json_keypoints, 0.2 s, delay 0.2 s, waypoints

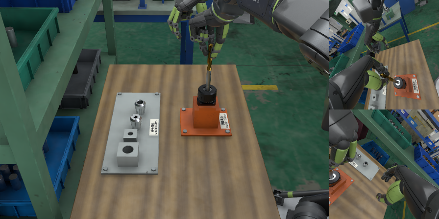R 498 14 211, 0 0 -100, 86 51 0, 44, tips 15 17 124, 23 76 125, 7 76 125, -10 40 66, -21 39 59. L 397 130 231, 0 -1 -100, -77 64 0, 3, tips 15 -36 124, 24 -54 126, 6 -56 125, -10 -42 58, -21 -40 53. Base. Camera 191 888 655, 32 -72 -62, -92 -40 0
{"right": {"points": [498.2, 14.2, 331.4, 470.4, -1.7, 211.5, 525.6, 30.6, 211.4], "thumb": [15.3, 17.3, 124.4], "index": [23.4, 76.3, 125.1], "middle": [6.5, 76.1, 125.0], "ring": [-10.0, 40.2, 65.9], "little": [-21.1, 39.2, 59.2]}, "left": {"points": [397.0, 131.1, 350.6, 387.8, 137.7, 230.6, 405.8, 122.8, 230.6], "thumb": [14.8, -36.3, 124.1], "index": [24.2, -53.6, 125.6], "middle": [6.1, -55.8, 125.2], "ring": [-10.1, -41.9, 57.8], "little": [-21.5, -40.4, 52.9]}, "base": [0.0, 0.0, 0.000]}

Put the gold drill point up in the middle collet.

{"right": {"points": [498.6, 13.4, 331.3, 470.5, -2.3, 211.3, 526.2, 30.2, 211.4], "thumb": [15.5, 16.8, 124.4], "index": [24.3, 77.0, 125.1], "middle": [6.6, 76.2, 125.0], "ring": [-10.0, 40.2, 66.0], "little": [-20.9, 39.1, 57.5]}, "left": {"points": [396.6, 132.1, 343.8, 388.5, 137.9, 223.7, 404.3, 124.7, 223.8], "thumb": [14.7, -41.8, 122.4], "index": [23.6, -51.4, 124.9], "middle": [6.0, -54.7, 124.2], "ring": [-10.2, -42.1, 57.5], "little": [-20.8, -39.9, 53.6]}, "base": [-0.2, 0.0, 0.000]}
